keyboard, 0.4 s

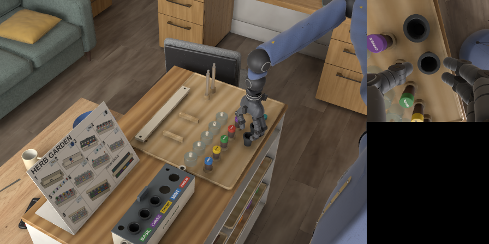R 280 1316 1357, 0 100 0, 62 0 -79, 53, tips 0 -38 177, 15 37 178, -15 37 178. Base. Camera 1407, 0 68 73, 100 0 0

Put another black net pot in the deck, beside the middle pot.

> f12 w1 x7 thumb 0 5 0 index 0 -5 0 middle 0 -4 0
